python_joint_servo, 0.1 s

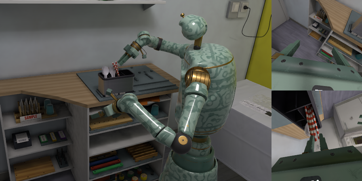R joints 94 44 -66 124 -143 92 18, 529 -100 227, 60 37 -70, -53 85 -1, 18. L joints 17 52 -1 122 -138 69 160, 535 299 92, 71 -41 -57, -49 -87 1, 110. Torso joints 274. Base. Camera 228 1472 782, 11 -90 -42, -99 -15 7
right.servo_j([1.644, 0.772, -1.159, 2.159, -2.493, 1.602, 0.321])
right.gripper.move(0.018)
left.servo_j([0.305, 0.912, -0.025, 2.124, -2.400, 1.205, 2.785])
left.gripper.move(0.110)
torso.move(0.274)
base.move(0.000, 0.000, 0.000)

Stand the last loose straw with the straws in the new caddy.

right.servo_j([1.645, 0.773, -1.158, 2.160, -2.492, 1.603, 0.320])
